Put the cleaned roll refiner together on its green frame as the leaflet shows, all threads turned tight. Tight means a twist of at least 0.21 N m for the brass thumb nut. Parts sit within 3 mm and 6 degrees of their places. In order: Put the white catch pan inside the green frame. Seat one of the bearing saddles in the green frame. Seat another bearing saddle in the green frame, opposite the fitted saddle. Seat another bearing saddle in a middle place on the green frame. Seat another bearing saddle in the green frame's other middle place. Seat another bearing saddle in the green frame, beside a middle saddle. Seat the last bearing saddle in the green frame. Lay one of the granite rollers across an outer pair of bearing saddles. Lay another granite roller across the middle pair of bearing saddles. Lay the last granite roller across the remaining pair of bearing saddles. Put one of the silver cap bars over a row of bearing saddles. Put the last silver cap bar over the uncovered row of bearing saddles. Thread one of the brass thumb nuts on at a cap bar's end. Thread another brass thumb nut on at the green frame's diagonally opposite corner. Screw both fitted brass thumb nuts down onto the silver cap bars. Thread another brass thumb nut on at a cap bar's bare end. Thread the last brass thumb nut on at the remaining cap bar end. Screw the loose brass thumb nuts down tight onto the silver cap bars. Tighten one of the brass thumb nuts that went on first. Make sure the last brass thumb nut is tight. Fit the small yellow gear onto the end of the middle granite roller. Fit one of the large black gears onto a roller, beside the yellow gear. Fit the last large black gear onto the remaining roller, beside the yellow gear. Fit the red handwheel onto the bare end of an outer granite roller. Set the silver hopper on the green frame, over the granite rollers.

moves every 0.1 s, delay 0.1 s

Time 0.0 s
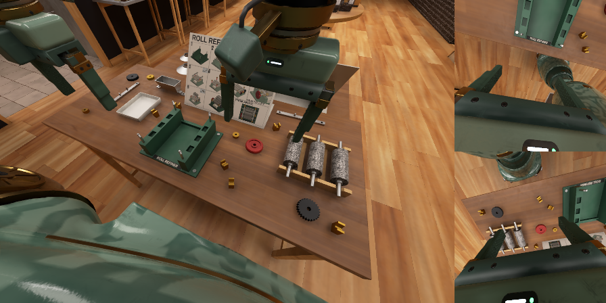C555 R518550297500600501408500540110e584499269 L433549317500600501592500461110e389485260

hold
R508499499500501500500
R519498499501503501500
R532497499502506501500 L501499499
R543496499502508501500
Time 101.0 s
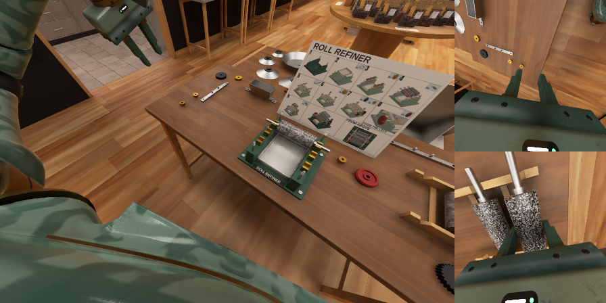C555 R688611264500600500578500437050e635544216 L454548359514594532441534427034e394538313

hold
R499496500
hold
R498495500
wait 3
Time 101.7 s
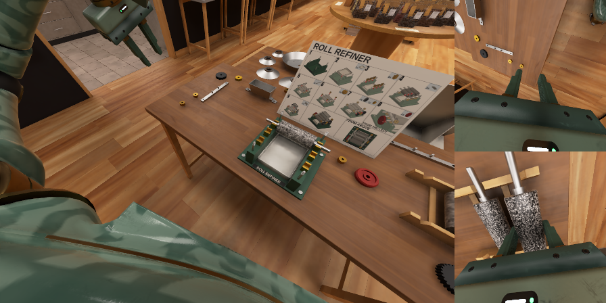C555 R688611264500600500578500437050e635544216 L454548359514594532441534427034e394538313

R490490504499498499500
R479483509498495498500
R469475514498491497500
R462472517498489496500
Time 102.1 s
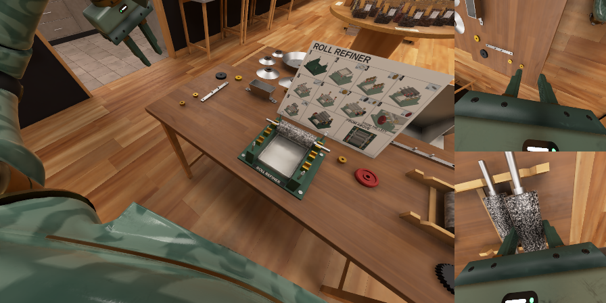C555 R682607267503600498581497441050e635542213 L454548359514594532441534427034e394538313

R459471519497487495500
R457472520497486495500
R456475522497485494500e500488505
R454479523497484494500e499488509
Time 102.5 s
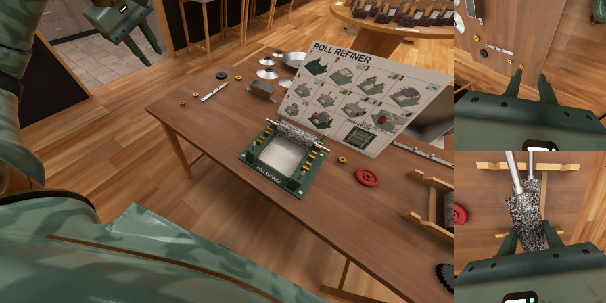C555 R665596275511599495590488459050e635537209 L454548358514594532441534427034e394538313

R453484523497483493500e499492514
R452488524498482492500e498493516
R452493524498482492500e497493521
R452495524499481492500e496493524
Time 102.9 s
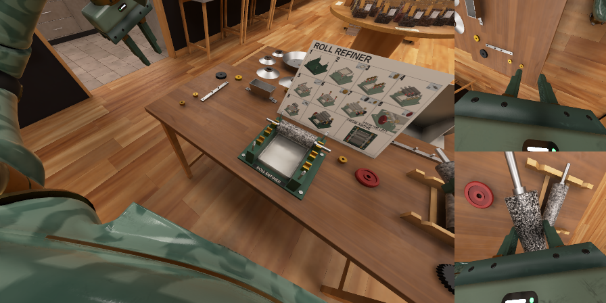C555 R645591286524597496596475484050e635533214 L454548358514594532441534427034e394538313

R452497524500481492500e494494528
R452496525500481492500e492493531
R451496524501481492500e490494533
R451496524502481491500e488494534
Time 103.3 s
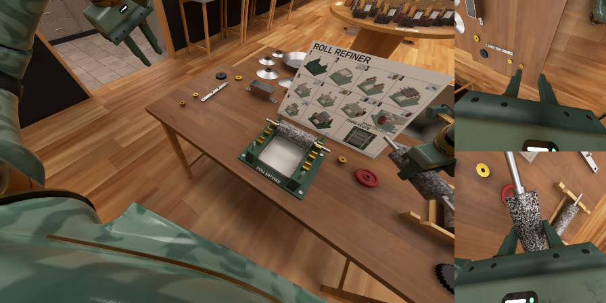C555 R624591297537593504592463512050e632531227 L454549359514594532441534427034e394538313

R452496525502481492500e485494536
R452496526502482492500e483494536
R451496525503482492500e479494537
R450496525504482493500e475490537
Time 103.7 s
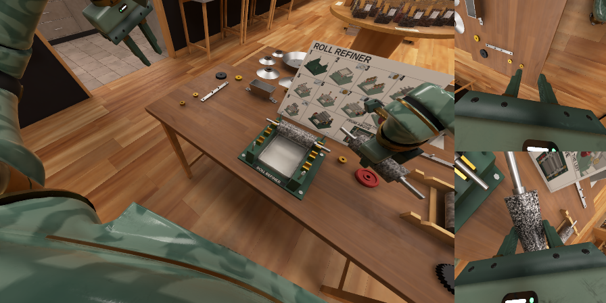C555 R603590309545587519580451535050e626529243 L454548358514594532441534427034e394538313

R451497525504483494500e471485536
R451497526504484494500e467483535
R451498526505485494500e464488534
R451501524505485495500e462490531
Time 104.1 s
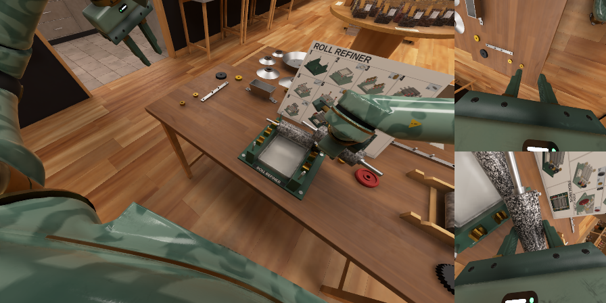C555 R579591322547580538561440552050e609523263 L454548358514594532441534427034e394538313

R452503523505487496500e462494528
R455504522504489496500e463499525
R466506517503492497500e468499519
R478505511503495499500e478497511
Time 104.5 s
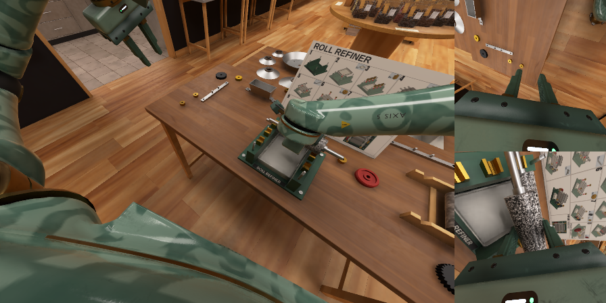C555 R561594330544575549549434558050e597522272 L454548358514594532441534427034e394538313

R490503504e489498505
R498502500e496500502
R501500499500500500500
hold
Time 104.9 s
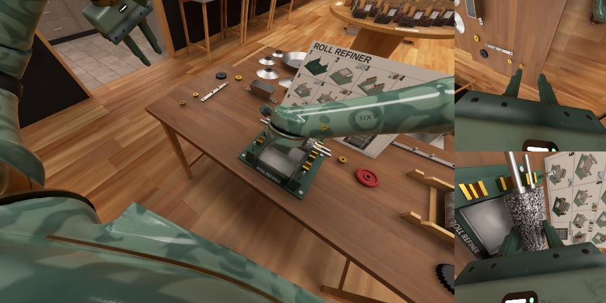C555 R557596332543575551547433558050e590522275 L454548358514594532441534427034e394538313

hold
R500497499
hold
hold
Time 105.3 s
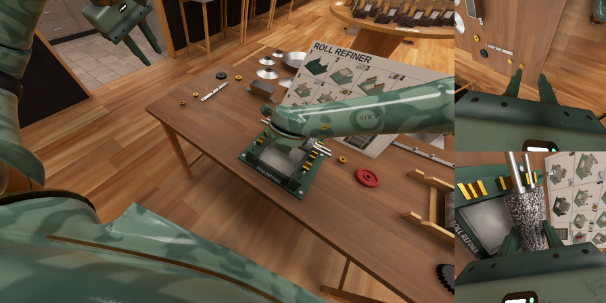C555 R557596333543575551547434558050e591522275 L454548358514594532441534427034e394538313

hold
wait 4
R500497498
hold
hold
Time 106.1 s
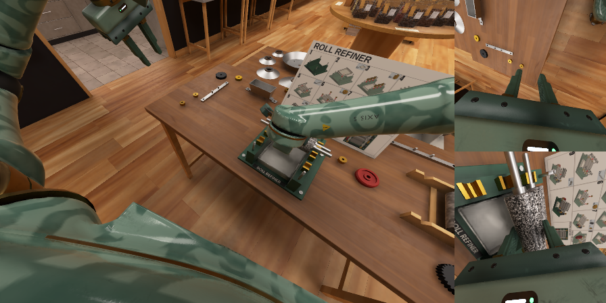C555 R558596333543575551547434558050e591522275 L454548358514594532441534427034e394538313

hold
R499498499501500500500
R499499500
R500500500
R500500500501500500500
R500503499
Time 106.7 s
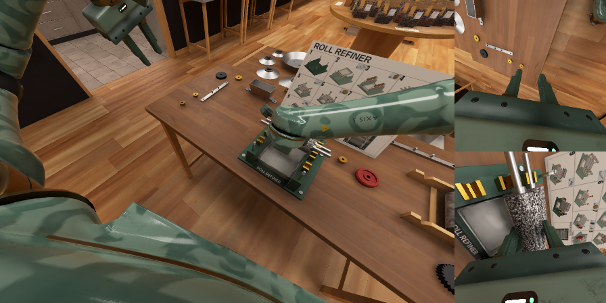C555 R558597333543575551547433558050e591523275 L454548358514594532441534427034e394538313

R499506498
R499508499
R499510499
R500510498
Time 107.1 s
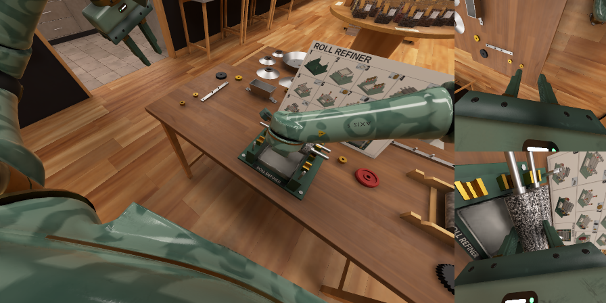C555 R558601333542574552547433557050e591525276 L454548358514594532441534427034e394538313

R500508498
hold
hold
R500499499
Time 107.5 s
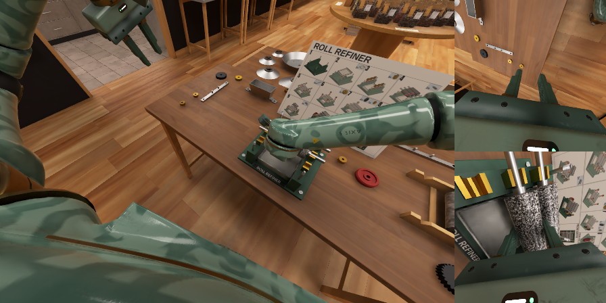C555 R558605333543574552547433557050e590528277 L454548358514594532441534427034e394538313

R500499499500500500500
R500501500500500500510
R500501500499500500505
hold
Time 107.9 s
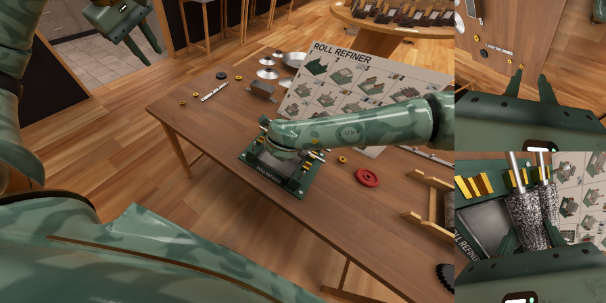C555 R558605333543574552547432557059e590528277 L454548358514594532441534427034e394538313

hold
R500500499
R498496496
R495491493
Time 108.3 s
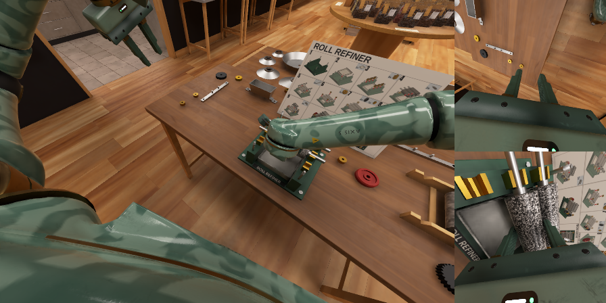C555 R558605333543574552547433557055e590528277 L454548358514594532441534427034e394538313

R494484490500501501500
R496479487499502501500
R512478481498506502500
R529481476497510503500
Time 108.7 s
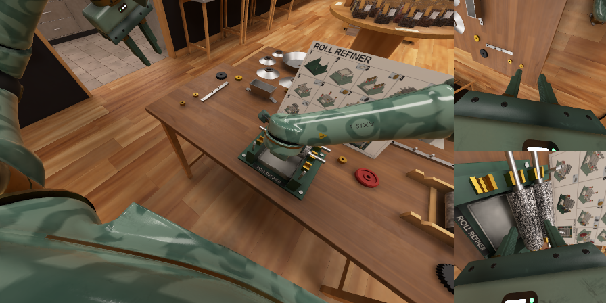C555 R556598328543575550549434557055e590523276 L454548358514594532441534427034e394538313

R540488471496513504500
R545496467495515505500
R546499465494517506500
R546501465495518507500
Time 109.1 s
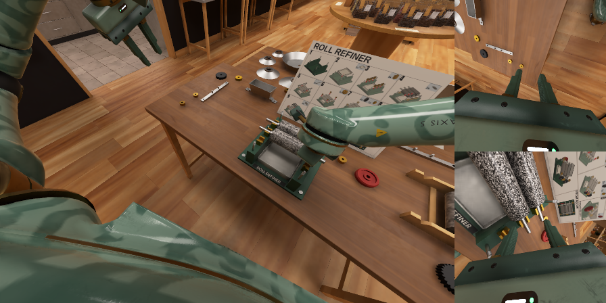C555 R574593315546581536564441549055e604518266 L454548358514594532441534427034e394538313

R546501465495519507500
R545501465495520508500
R545501466496521508500
R545501467497521508500
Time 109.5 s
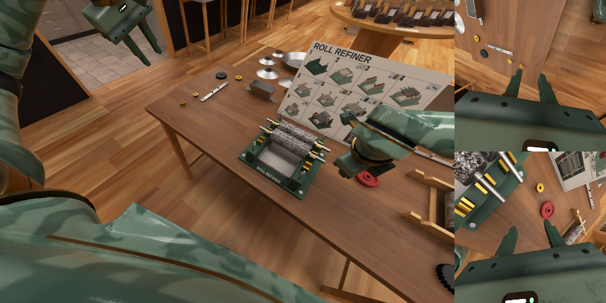C555 R593594300543588518583453531055e620519250 L454548358514594532441534427034e394538313

R546501470497521509500
R547501474498522510500
R549500479499522509500
R550500484500521509500
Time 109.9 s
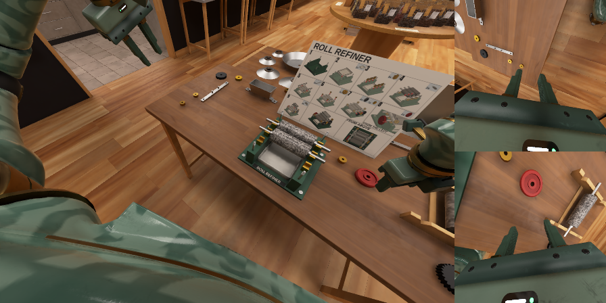C555 R614595288533594502594467503055e631523229 L454548358514594532441534427034e394538313

R551500488500520509500
R551500490501520509500
R551499491502519508500
R551499492503518507500
